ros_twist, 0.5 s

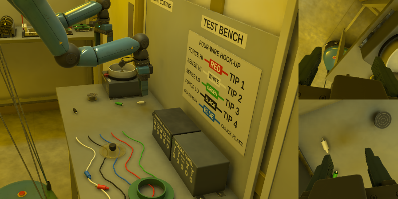R 580 -267 106, 9 -4 -99, -40 -91 0, 60. L 606 154 196, 0 0 -100, 17 -98 0, 94. Base. Camera -222 -1379 709, 54 72 -43, 81 -58 5

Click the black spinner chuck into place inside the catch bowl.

right_twist: {linear: {x: -0.024, y: -0.164, z: -0.067}, angular: {x: -0.03, y: -0.07, z: 0.17}}
right_gripper: {position: 0.060}
left_twist: {linear: {x: 0.000, y: 0.000, z: 0.000}, angular: {x: 0.00, y: 0.00, z: 0.00}}
left_gripper: {position: 0.094}
cmd_vel: {linear: {x: 0.000, y: 0.000}, angular: {z: 0.000}}
